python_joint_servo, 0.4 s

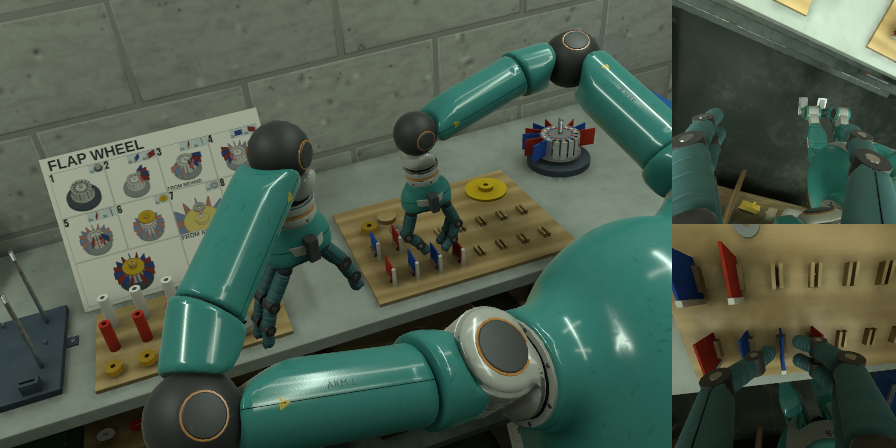R joints 139 44 -93 101 -67 84 9, 450 -18 57, -3 -9 -100, -31 -94 10, 18, tips 0 -18 146, 12 17 147, -12 17 147. L joints 150 109 -78 127 -51 111 -32, 311 318 208, 0 0 -100, 0 -100 0, 126, tips 0 75 145, 12 -74 147, -12 -74 147. Torso joints 365. Base. Camera -270 594 777, 71 -41 -57, -57 -81 -13
right.servo_j([2.423, 0.776, -1.628, 1.754, -1.166, 1.458, 0.164])
right.gripper.move(0.018)
right.move_thumb(0.000, -0.018, 0.146)
right.move_index(0.012, 0.017, 0.147)
right.move_middle(-0.012, 0.017, 0.147)
left.servo_j([2.610, 1.899, -1.370, 2.223, -0.883, 1.945, -0.564])
left.gripper.move(0.126)
left.move_thumb(0.000, 0.075, 0.145)
left.move_index(0.012, -0.074, 0.147)
left.move_middle(-0.012, -0.074, 0.147)
torso.move(0.365)
base.move(0.000, 0.000, 0.000)

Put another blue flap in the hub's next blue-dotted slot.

right.servo_j([2.407, 0.771, -1.635, 1.762, -1.183, 1.442, 0.172])
right.gripper.move(0.008)
right.move_thumb(0.000, -0.013, 0.146)
right.move_index(0.012, 0.011, 0.147)
right.move_middle(-0.012, 0.012, 0.147)
